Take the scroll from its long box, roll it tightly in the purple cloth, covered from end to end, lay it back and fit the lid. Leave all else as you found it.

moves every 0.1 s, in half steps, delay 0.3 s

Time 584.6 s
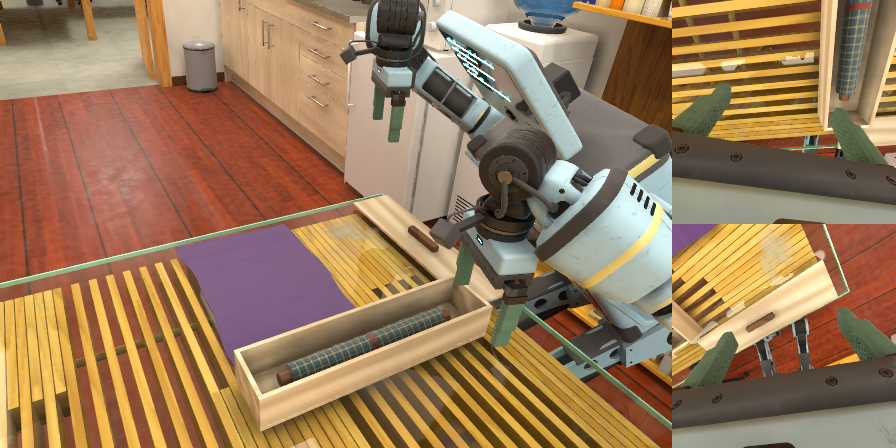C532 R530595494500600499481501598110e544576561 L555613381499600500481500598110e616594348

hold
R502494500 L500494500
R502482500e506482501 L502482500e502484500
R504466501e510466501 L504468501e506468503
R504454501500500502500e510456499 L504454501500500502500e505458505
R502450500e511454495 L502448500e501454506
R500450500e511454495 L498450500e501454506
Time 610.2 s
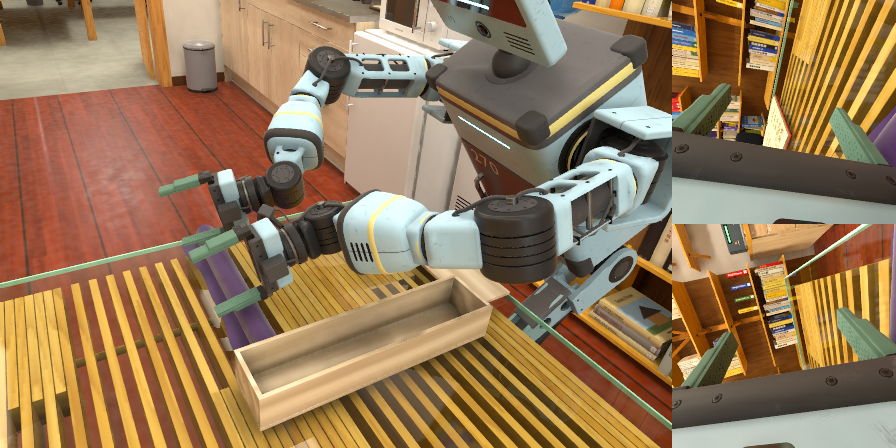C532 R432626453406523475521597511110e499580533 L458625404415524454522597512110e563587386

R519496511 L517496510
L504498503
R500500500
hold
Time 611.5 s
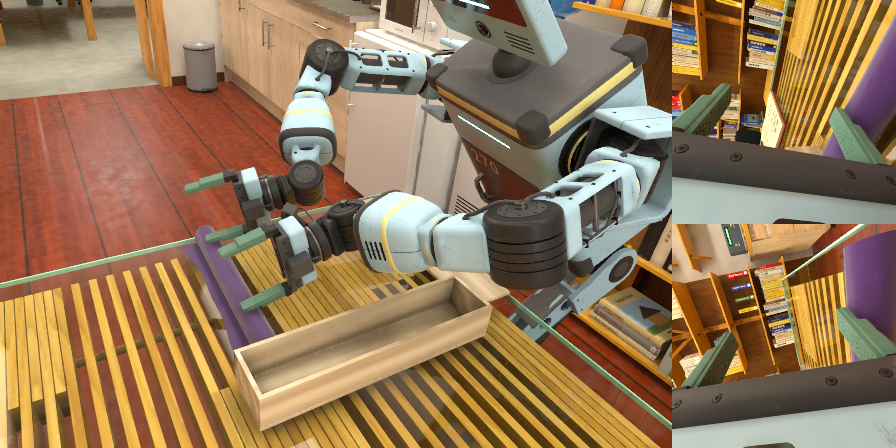C532 R439628456406523476520597511108e498579536 L465628407415524454521597511108e565588385

R446520468 L444518470
R446520468 L444518470
R444522468 L444520470e475514531
R446522468 L446520470e475512535
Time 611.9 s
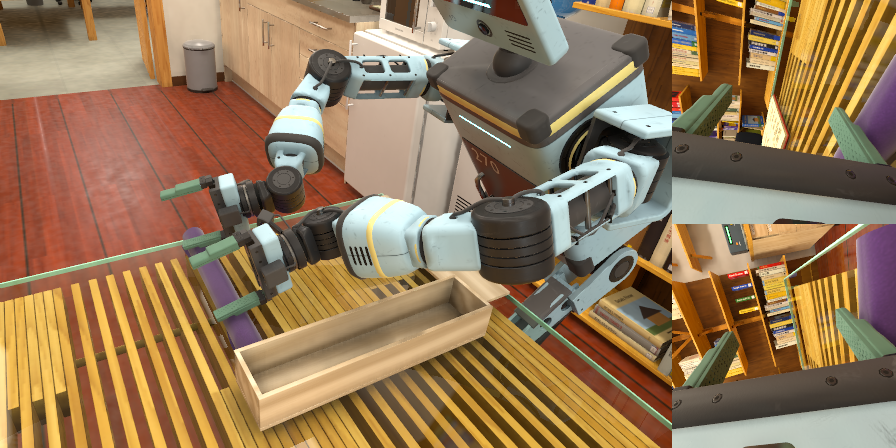C532 R428629450406523476521597511107e500584529 L453629401415524454521597511107e561590389

R454520471 L451516475
R467516477 L462514481
R484514488 L481512491
L494510497
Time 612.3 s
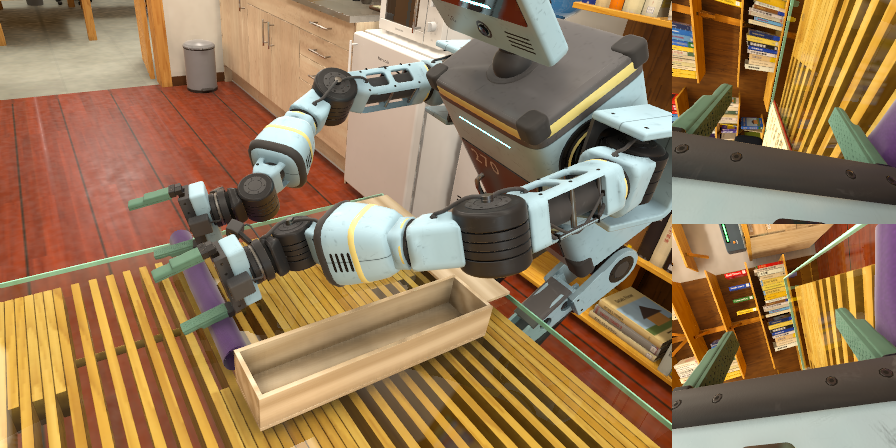C532 R416631444406524476521597511108e505592518 L442631395415525454522597512108e556592396

hold
hold
hold
R500494498 L500492500
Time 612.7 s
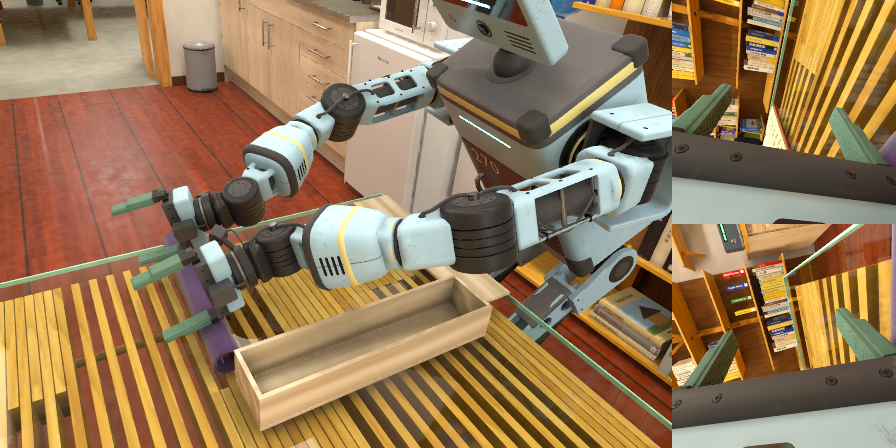C532 R412631442406524476522597512108e507595515 L438631393415525454522597512108e555593398

R502476500 L500476502
R510456518500498500500 L501464510502502498500
R519448539500496498500 L503464521507502493491
R528460558501496494500e463424588 L506482529512504484500
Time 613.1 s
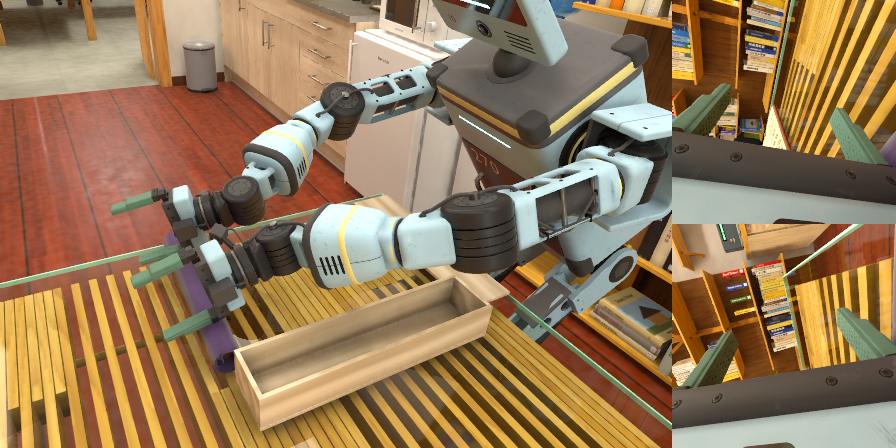C532 R413630442406524475522597512110e506593516 L438629393415525454522597512110e555592397

R537478570501494492500 L507504533519506476500
R543486581501492492500 L511516540524508471492
R548488590501492490500 L513518552527510465500
R551486596502492488500 L516520561530510462492e492476517
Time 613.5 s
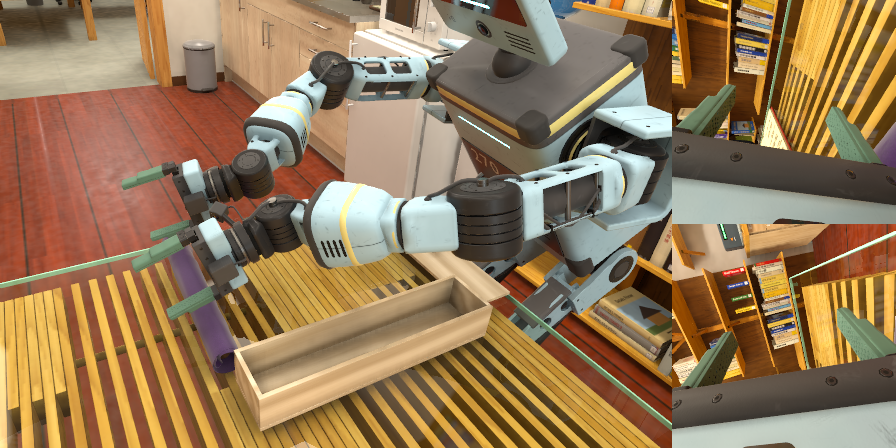C532 R418621451408527473524596513110e500582528 L439625398416536458531593518101e556587396

R551484596502492488500e502454613 L517520563532510462500e489484521
R551486596503492490500e511458611 L517522565532512462493e484496526
R553488596503492490500e516482619 L518522561531512464500
R553486596502492488500e521504624 L516518557529510466495
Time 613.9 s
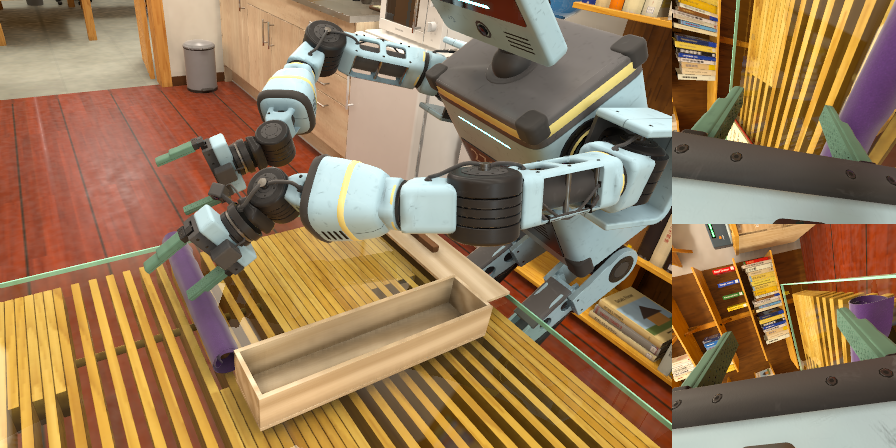C532 R429618473412534467531594516110e496568559 L442629411429566477557574534085e554581399

R553484596502492488500e530516631 L515516551524508471500
R550484592501492490500e537528624 L513510540517506478500
R546486587501492490500e545526613 L509508525512504484500
R538490572501492492500 L506506515507504491500
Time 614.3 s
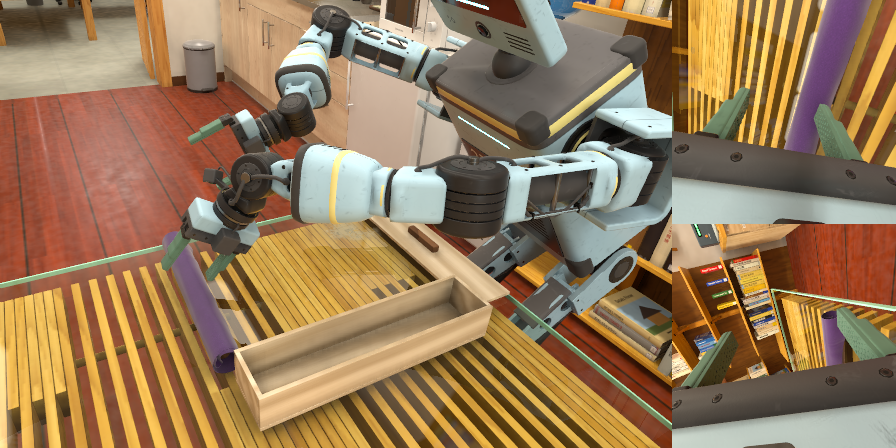C532 R439615490416540463536591519110e499566578 L445633422444583495574552542073e551583404

R529490551501494494500
R518496529 L500500500500500498497
R507498511e508508515
Re501510506
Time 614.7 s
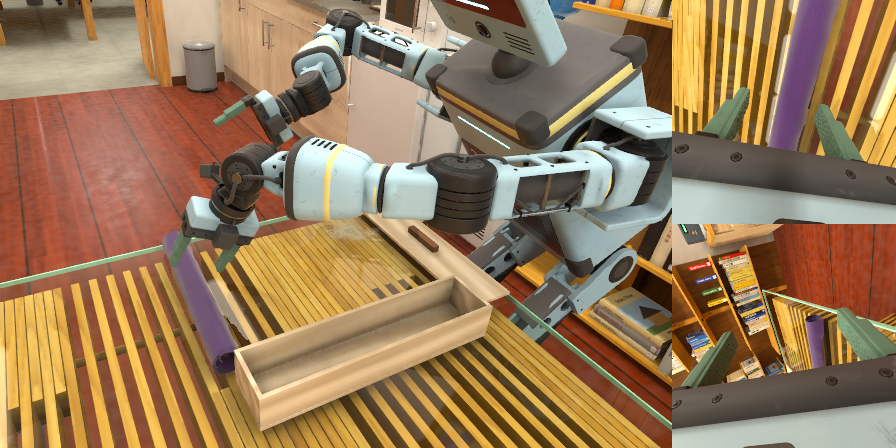C532 R449613507421546459540589522110e508571602 L447634427453588504580541543073e549584409

hold
R500502500
hold
hold
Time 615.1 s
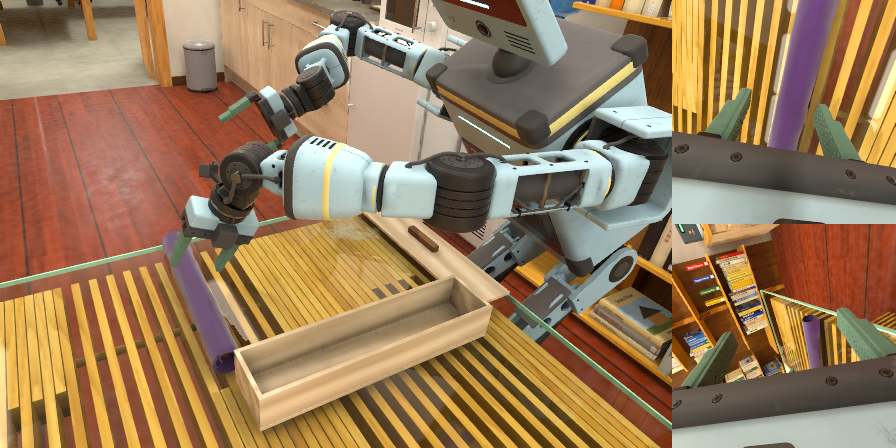C532 R450612510422547458541588522110e511573606 L447635427454589504581540543070e548584410

L496516497
L493534495
L490552497
L490558497
L494554499
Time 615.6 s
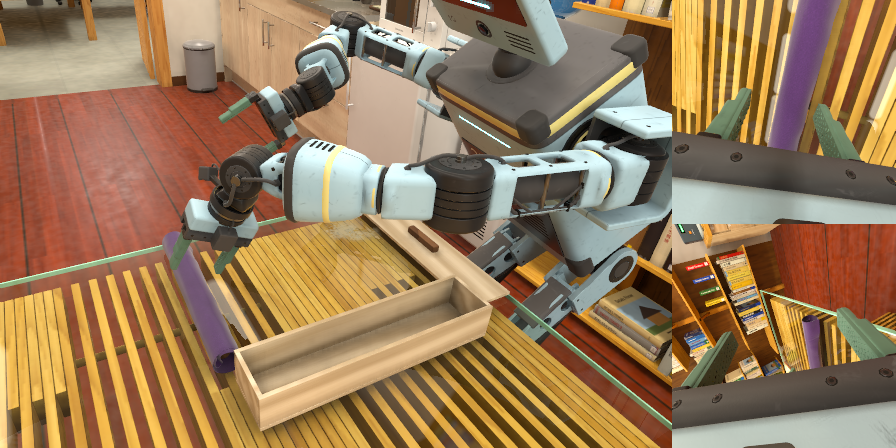C532 R450612510422547458541588522110e511573606 L446638426454589504581540543070e548586412

L498540498
L500522500
hold
L500510500500500500500
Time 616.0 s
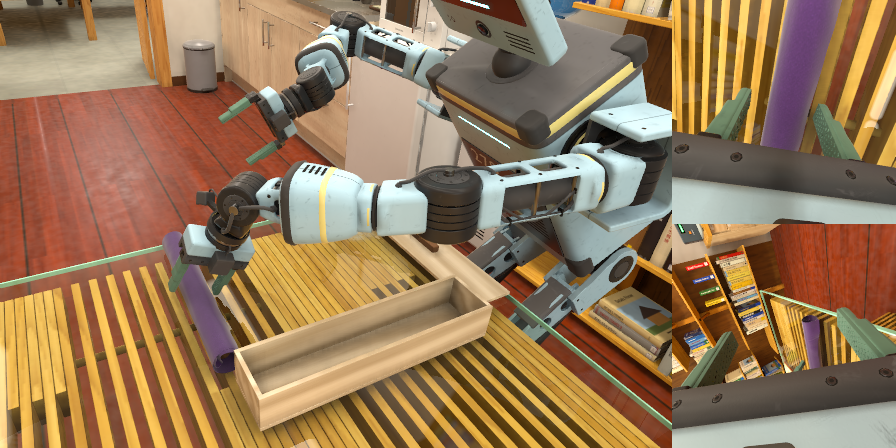C532 R450612510422547458541588522110e511573606 L445648426454589504581540543070e547592415

L500510500500500500467
hold
hold
hold
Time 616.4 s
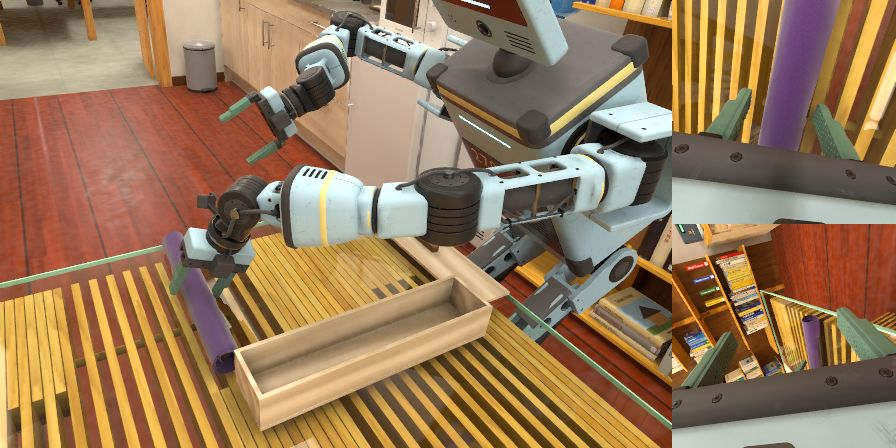C532 R450612510422547458541588522110e511573606 L445649426454588504581540543069e547593415

hold
hold
hold
L500502500500500500490
hold
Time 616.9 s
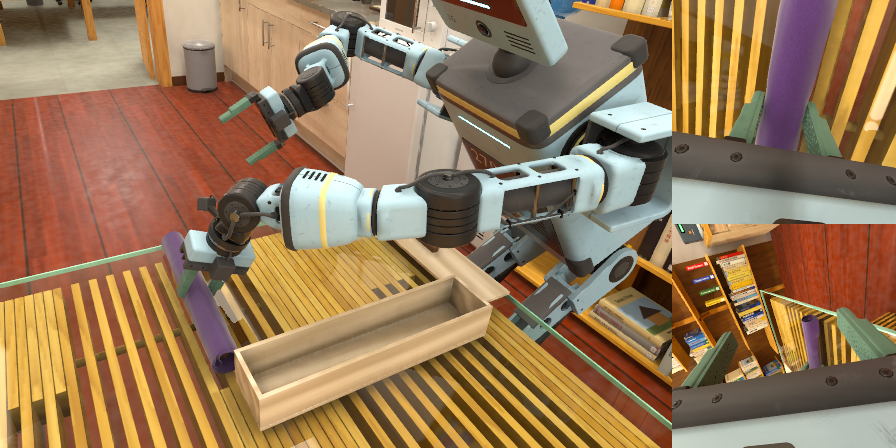C532 R450612510422547458541588522110e511573606 L445650426453588504581540543042e547593415

hold
R500500500
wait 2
L502484500500498500500
L506462503
L507434505502496500500
L514416504502492500500e510446473
L524416499502490500500e520442460
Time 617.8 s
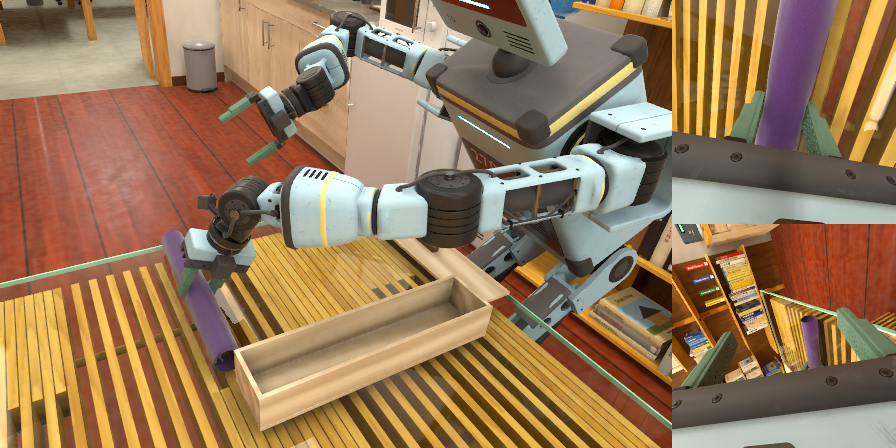C532 R450612510422547458541588522110e511573606 L446647426454589504580540544042e547591413

L535426493504488499500e522448455
L547452484508476497500
L556480477513462496500
L567498471513452496500
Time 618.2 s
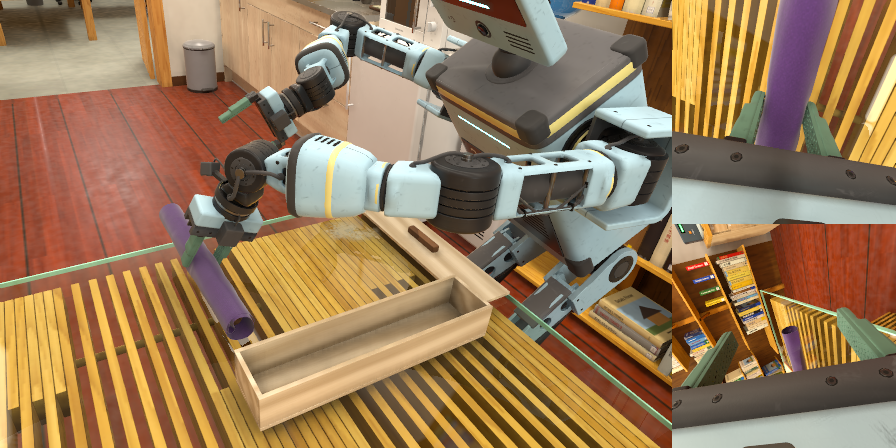C532 R450612510422547458541588522110e511573606 L450631426453588502577540549042e550583408

L578502464515450496500
L584500461515448496500
L586502462515448494500e552484443
L584502463515448494500e554480449
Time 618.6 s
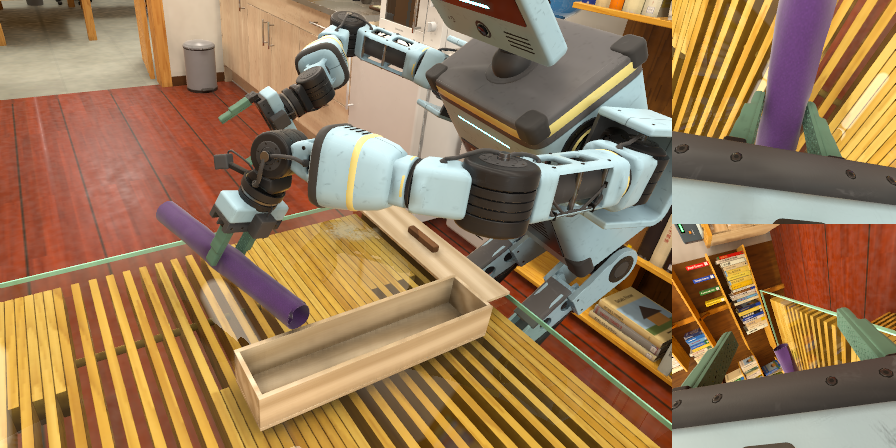C532 R450612510422547458541588522110e511573606 L465627420456590496557532576042e560576392

L584502463515450496500
L586502464515450496500
L586504464515448494500
L584502465515448494500
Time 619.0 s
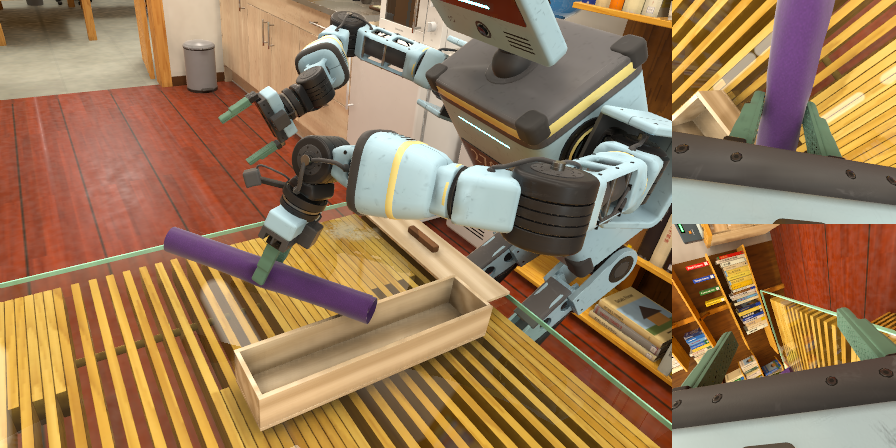C532 R450612510422547458541588522110e511573606 L481628413461591491529522593042e569573382

L586500466515448496500
L584500465515450496500e561496466
L581500467513452496500
L573502472513456496500
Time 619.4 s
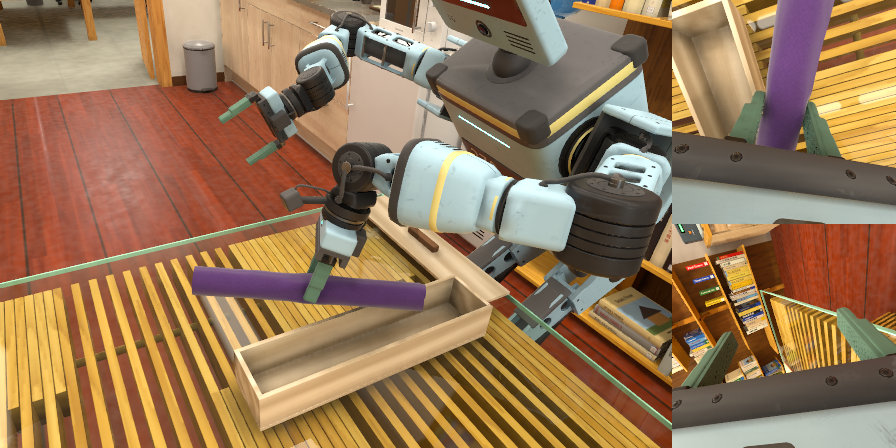C532 R450612510422547458541588522110e511573606 L499628405468594487492511599042e581573373

L558502476511464495500
L543500482506474497500
L528500488504482499500
L515500496
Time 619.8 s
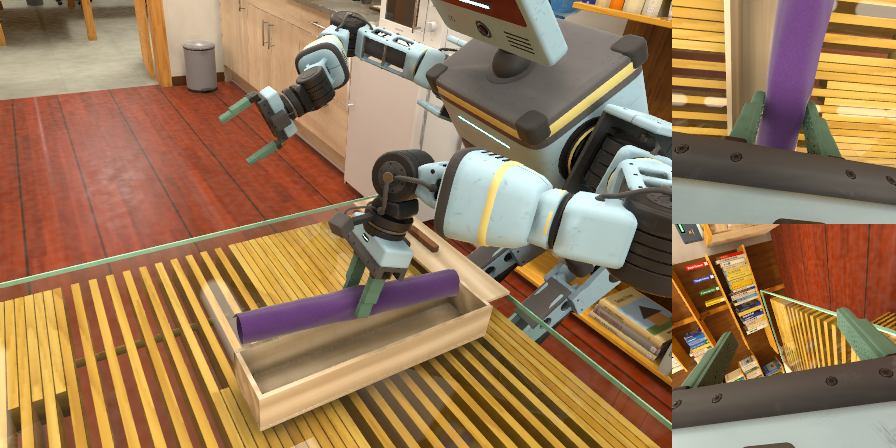C532 R450612510422547458541588522110e511573606 L517629398476596487457501590042e596574365

L504500499
hold
hold
L500516500
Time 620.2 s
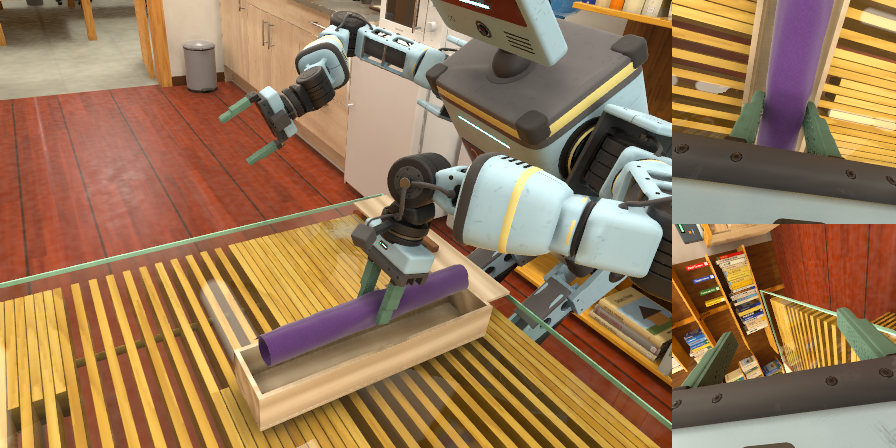C532 R450612510422547458541588522110e511573606 L521629396477597487450500587042e600574364

L500536500
L500552500e496516499
L500560500e496516499
L500556502
L502550500
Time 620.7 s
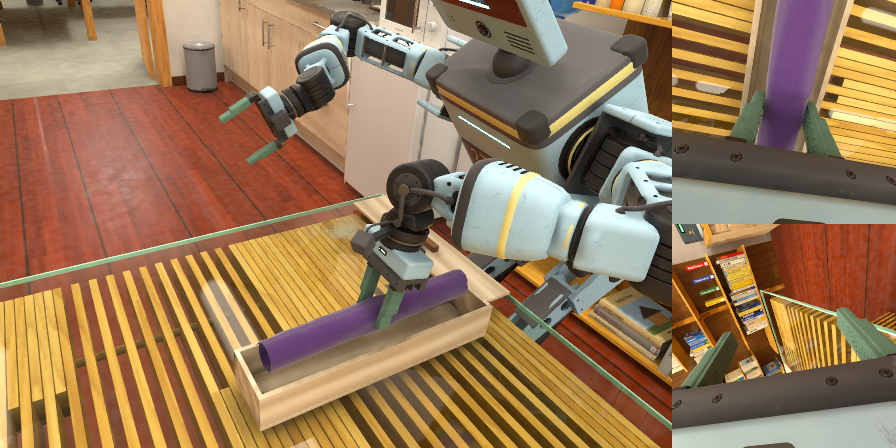C532 R450612510422547458541588522110e511573606 L521633396477597487450500587042e599576363

L500538500
L500530500
L500516500
hold
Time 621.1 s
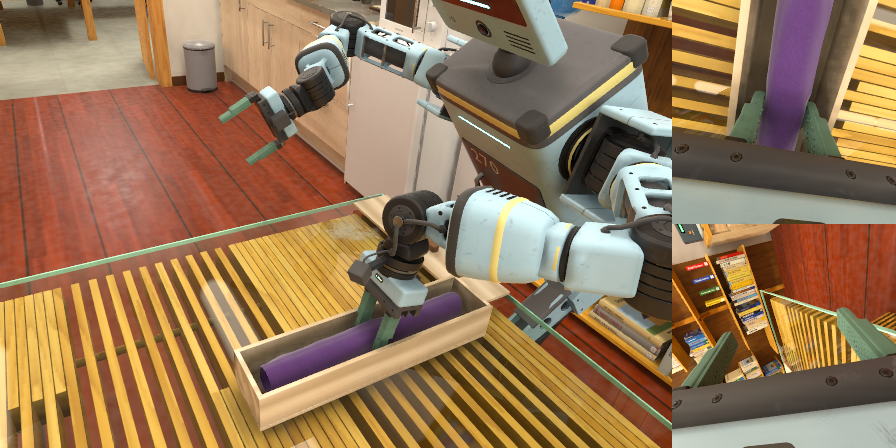C532 R450612510422547458541588522110e511573606 L521646396478597487450500587042e598581363

L502508500
hold
L502508500500500498510
L502508500500500498508
hold
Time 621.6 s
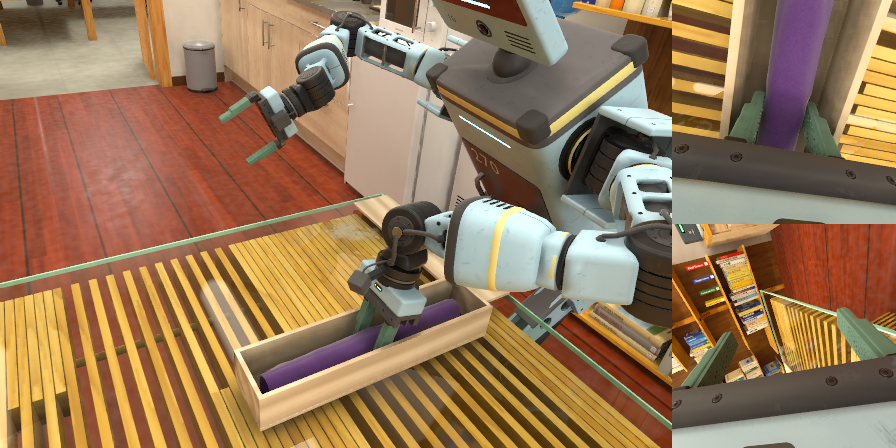C532 R450612510422547458541588522110e511573606 L521648396477596487450500587042e598581363

hold
L500496500
L500484500
L500464500
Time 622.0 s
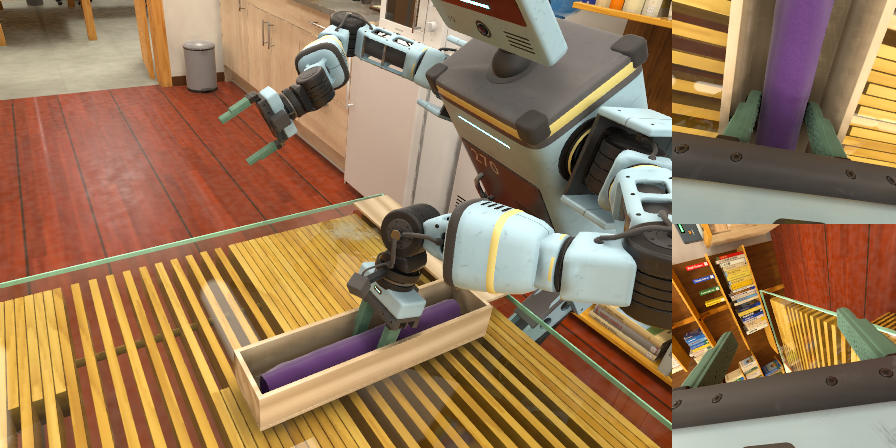C532 R450612510422547458541588522110e511573606 L521649396478597487450500587050e598582363

L500440500
L500424502e506464501
L506430515500508498500
L513448534499520496500
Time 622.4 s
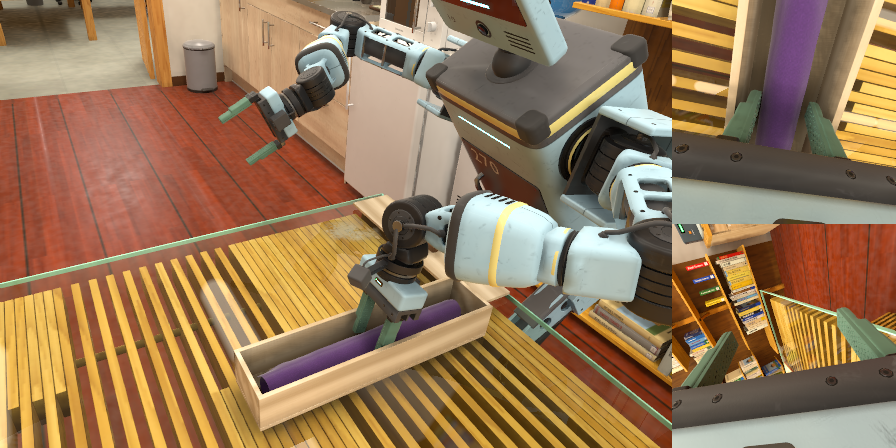C532 R450612510422547458541588522110e511573606 L521644396477597487450500587050e598580363

L524474560499532494500
L529490579499544492500
L534500590497550490500
L536502592497550490500e468484516
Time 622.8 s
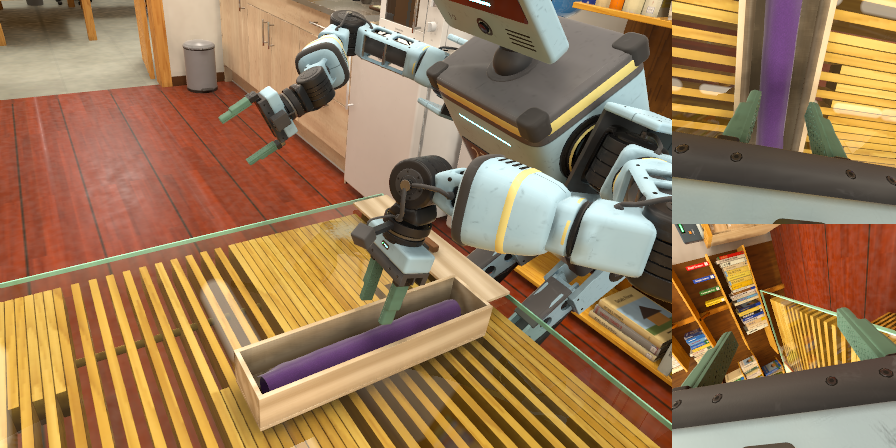C532 R450612510422547458541588522110e511572606 L523631401478597489459501591050e599574364

L538502592499550490500
L536500590499550492500
L534498588497550492500
L534504586497550490500
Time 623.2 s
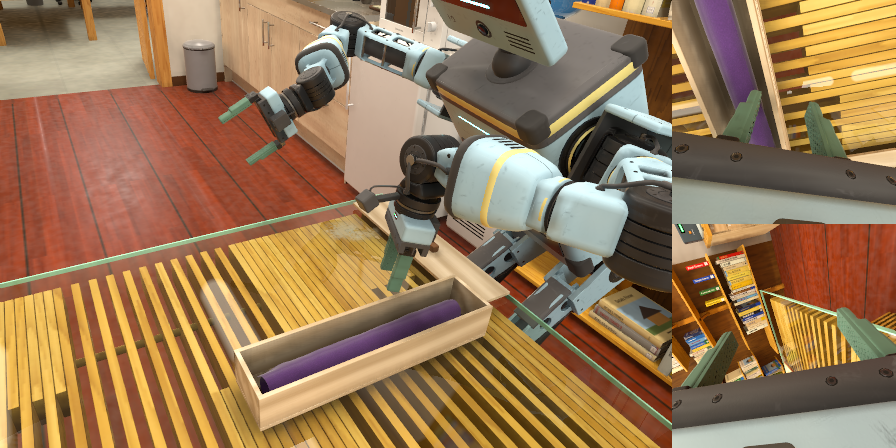C532 R450613510422547459541588522110e511573606 L531631420482598495495505600050e593572366

L535506584499550490500
L535508584499548492497e444492541
L536510588499548492500e436492552
L538514590497548490497e431498557
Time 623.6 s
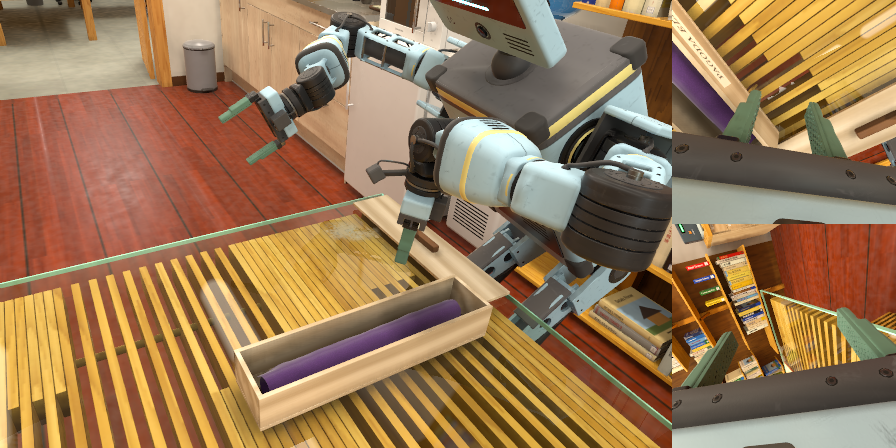C532 R450612510422547458541588522110e511573606 L539631442488599499537506593050e581570374

L538516590499548490500e432502565
L534516586499548492500
L528514573499542494500
L526512562499534494500
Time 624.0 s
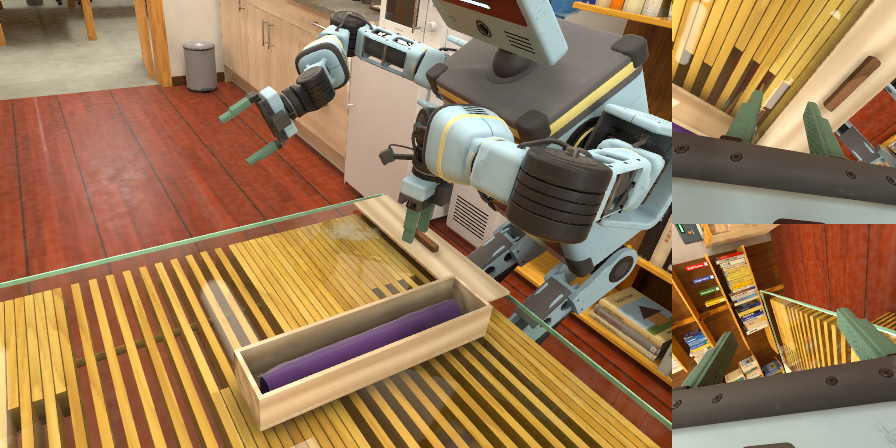C532 R450613510422547459541588522110e511573606 L547633459494600500565504576046e570569382

L518508545499524494497
L512506528501516496497
L506502513
L501500504500502500500
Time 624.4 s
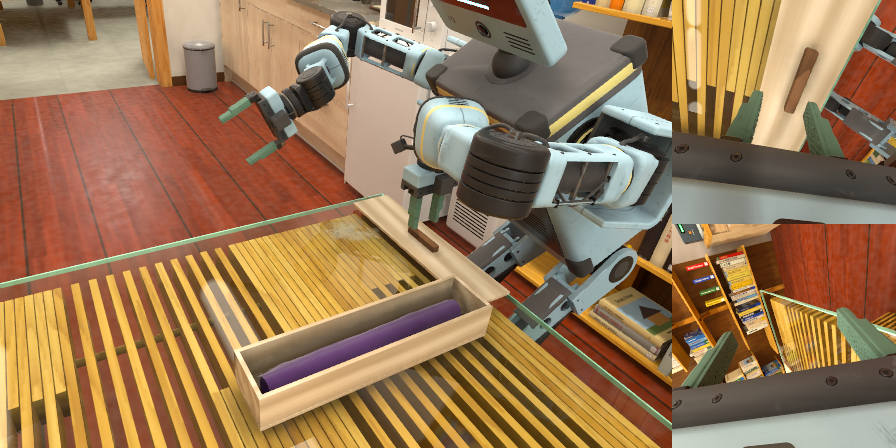C532 R450612510422547459541588522110e511573606 L553636474499600500584501554043e558570397

L500500500
hold
L500502500500500500497
L502514500
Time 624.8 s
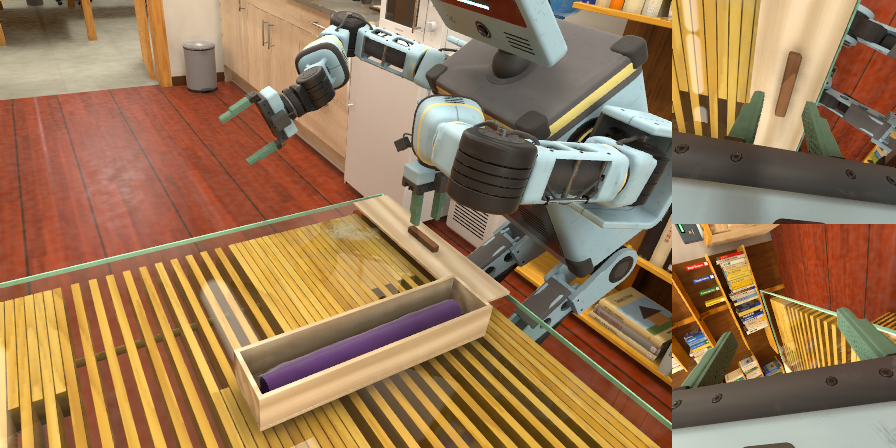C532 R450612510422547458541588522110e511573606 L554637476500600500587500550043e555570400

L502528502500500500494
L504542503
L503548505500500500494e491524509
L502544502e493520507
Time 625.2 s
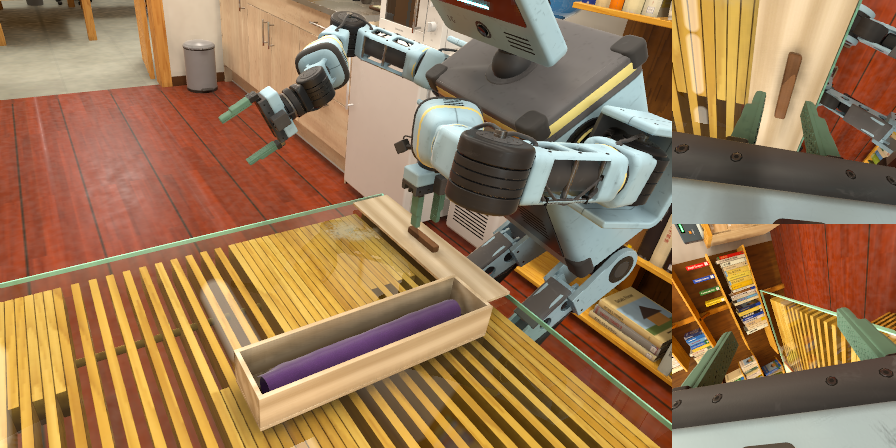C532 R450612510422547458541588522110e511573606 L554640477500600500587500550034e554572401

L500532500
L500518500
L500506500
hold
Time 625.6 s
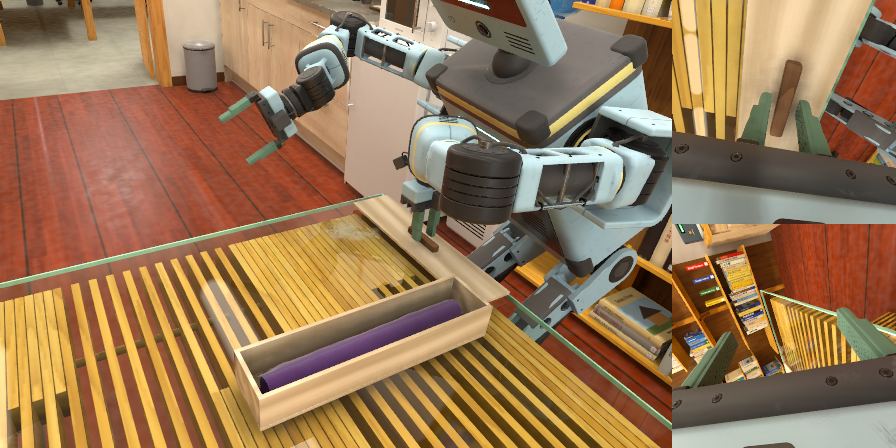C532 R450612510422547458541588522110e511573606 L554649477500600499587500550028e553577402

hold
L500500500502500500479
hold
L500500500500500500500
hold
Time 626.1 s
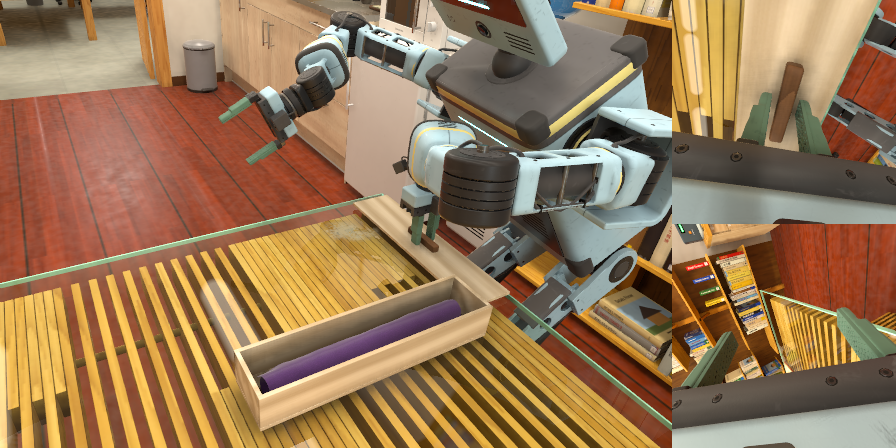C532 R450612510422547458541588522110e511573606 L554649477500600500587500550028e553578402

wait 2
L500482500
L500460500
L500434500
L498416498
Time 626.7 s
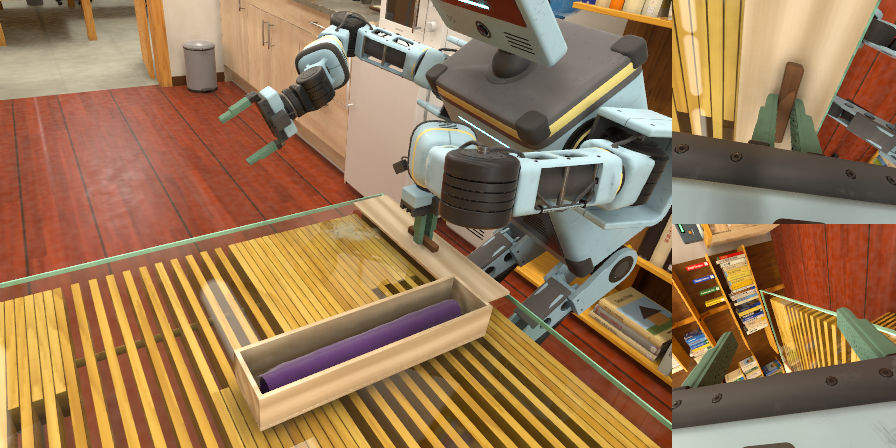C532 R450612510422547458541588522110e511573606 L554650477500600500587500550016e553578402

L495410491500498500500
L491418479500492500500e529448478
L482450457500476500500
L475482436500460498500
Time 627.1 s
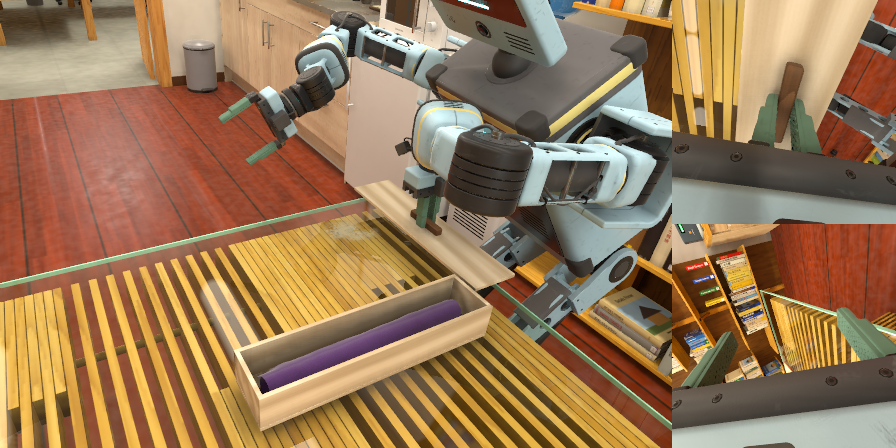C532 R450612510422547458541588522110e511573606 L554634477500600500587500550016e556568400

L467500417498452498500
L464502410498448498500
L462502408498448498500
L463504406498448500500
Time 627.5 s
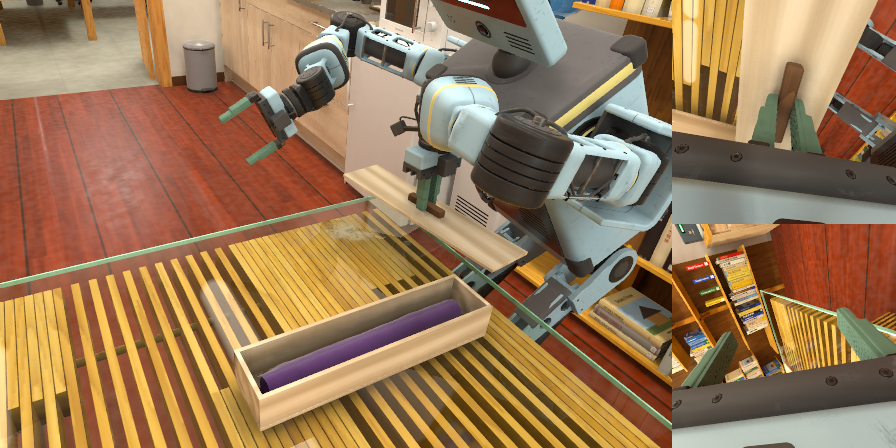C532 R450612510422547458541588522110e511573607 L551625468501600500577499564016e563564392

L463504406498448500500e555506455
L462502408498448498500
L462502408500448498500
L463504406498448500500
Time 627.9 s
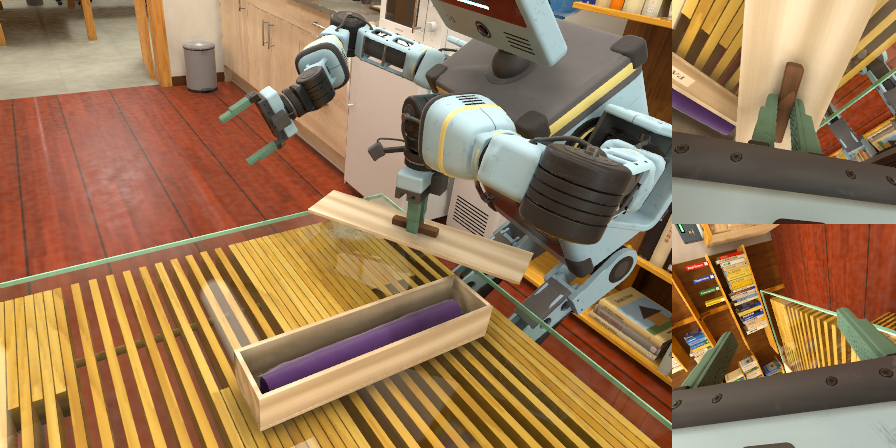C532 R450612510422547458541588522110e511573607 L543626448502600500547499588016e575567379

L465504406498448500500
L462502408498448500500
L462502410498448500500e522502489
L464502410498450498500e519500491
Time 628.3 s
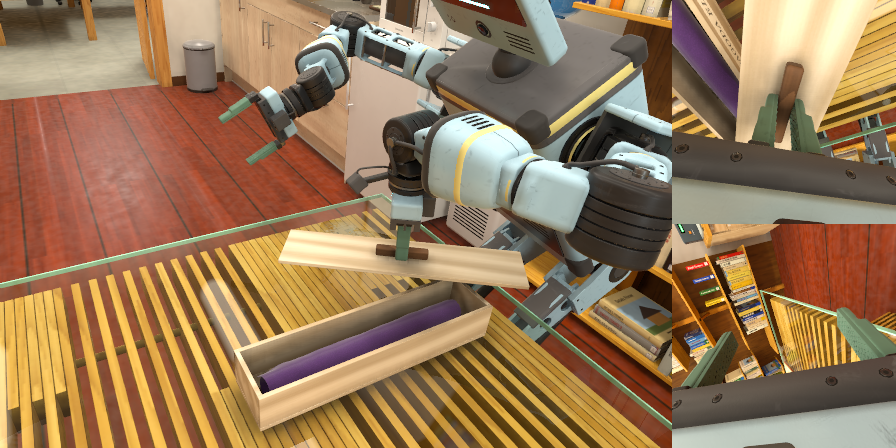C532 R450612510422547458541588522110e511573606 L534627425503600501504499600016e587570370

L469500421500456500500e513502494
L475502436498464500500
L480500455498474500500
L486500470498484500500
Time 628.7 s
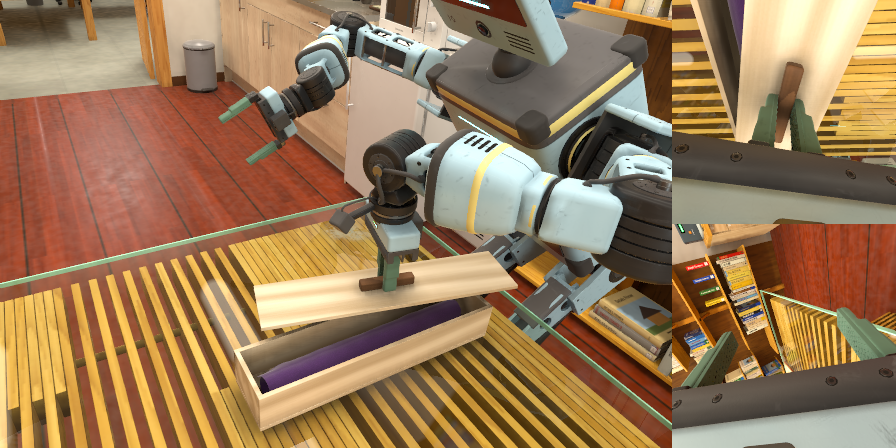C532 R450612510422547458541588522110e511573606 L527627408504600502470499596016e591571368

L494500485500492500500
L499500496
hold
hold
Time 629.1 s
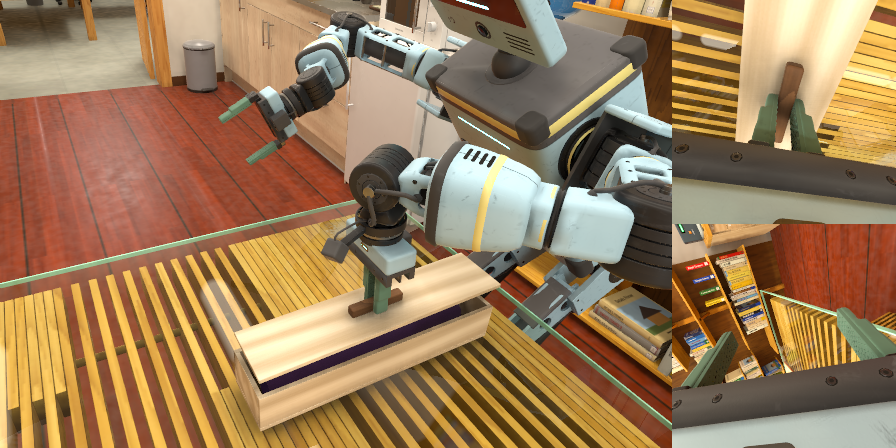C532 R450612510422547458541588522110e511573606 L522627397504600502450500587016e592572367

L500504502
L502510502
L502514500
L502514500
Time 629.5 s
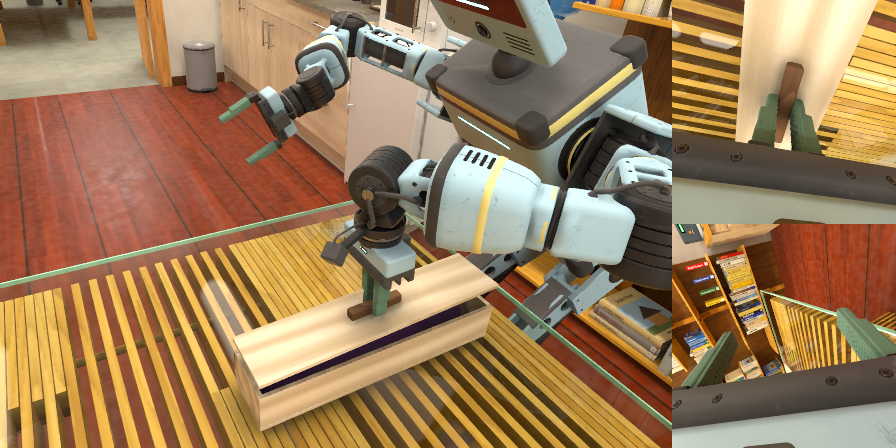C532 R450612510422547458541588522110e511573606 L522628396504600502450500587016e592572367

L500514500
L498512500
L496506497
L494504497
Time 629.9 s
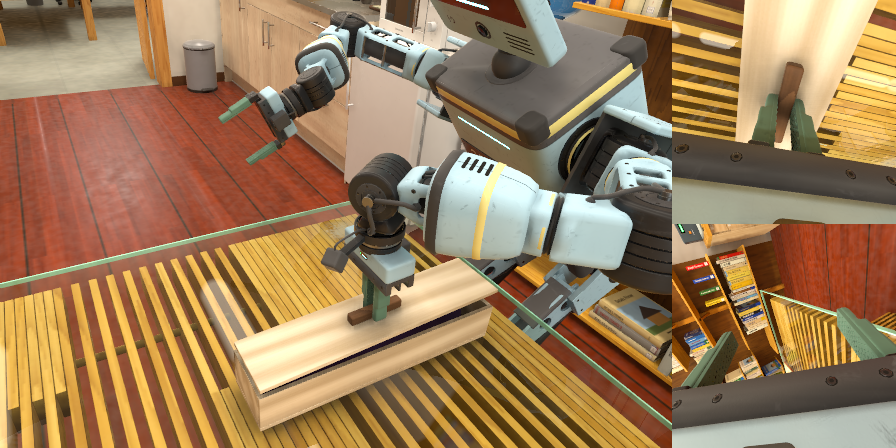C532 R450612510422547458541588522110e511573606 L522630397504600503450500587016e592573367

L494502497
L494502497500500502500
L496506497
L500508500497500504500
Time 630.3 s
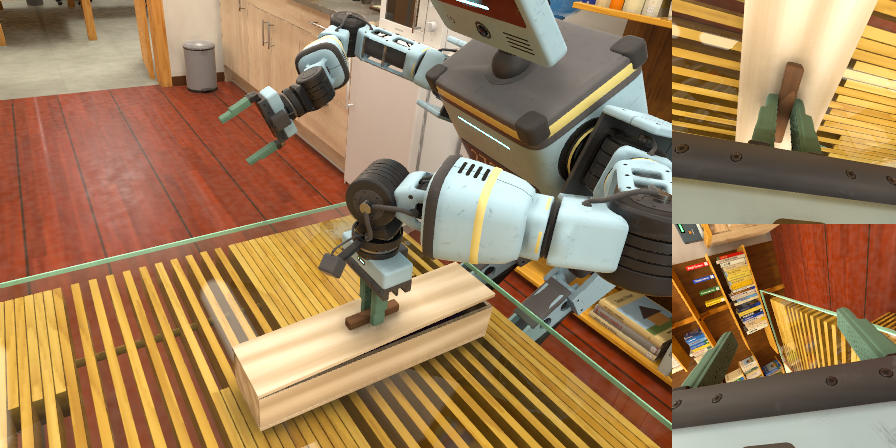C532 R450612510422547458541588522110e511573606 L521632396504600503450500587016e591574367

L502510500497500504500
L504510501497500504500
L502510500
L502510502
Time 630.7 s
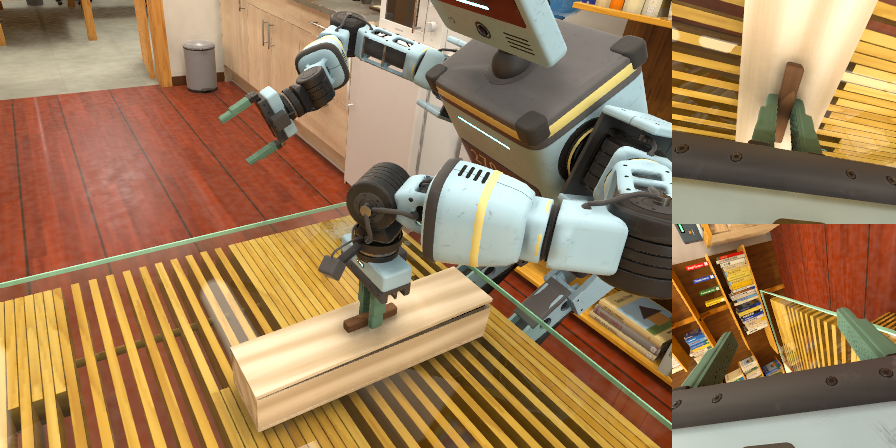C532 R450612510422547458541588522110e511573606 L521633396502600501450500587016e591574367

L500506500500500500500
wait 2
L500504500
L500502500500500500515
L500500500
hold
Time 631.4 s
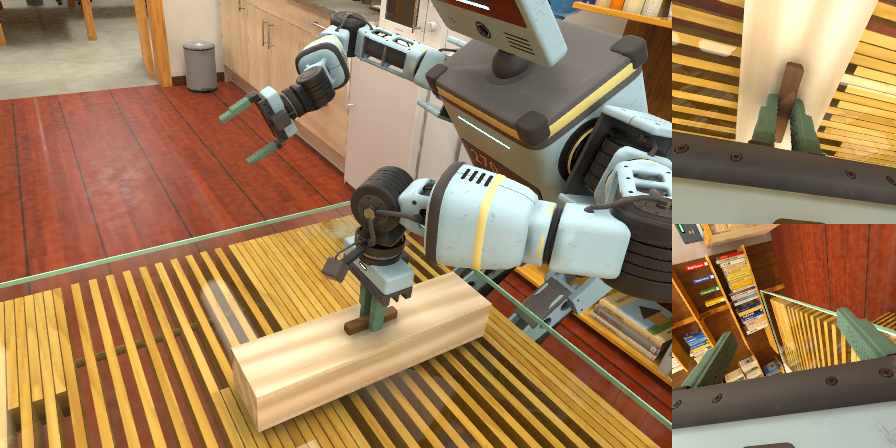C532 R450612510422547458541588522110e511573606 L521635396500600501450500587016e592575366

hold
L500498500500500500508
L500488500
L500476500500500500519e502482502
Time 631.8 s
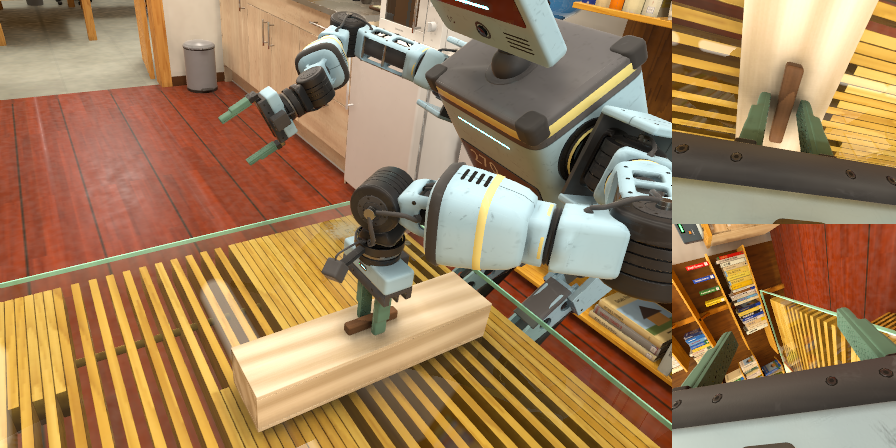C532 R450612510422547458541588522110e511573606 L521635396500600501450500587031e592575366

L500458500
L504446501500500500523
L516436500
L531432498500500500515
